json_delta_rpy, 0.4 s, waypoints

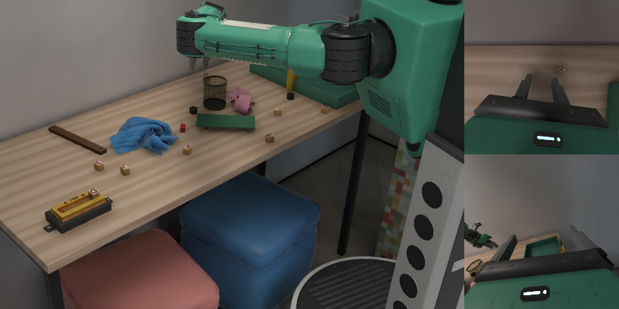R 635 -205 995, 96 27 -7, 26 -96 -14, 110. L 803 257 831, 37 3 -93, 10 -99 1, 42. Base. Camera -898 1063 1648, 74 -41 -53, -47 -88 4

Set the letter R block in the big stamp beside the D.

{"right": {"position": {"x": 0.1, "y": -0.6, "z": -0.2}}, "left": {"position": {"x": 37.2, "y": -53.6, "z": -25.8}, "rotation": {"roll": 0.1, "pitch": -0.2, "yaw": -9.9}}, "base": {"forward": 0.0, "left": -0.1, "turn_left": 0.0}}
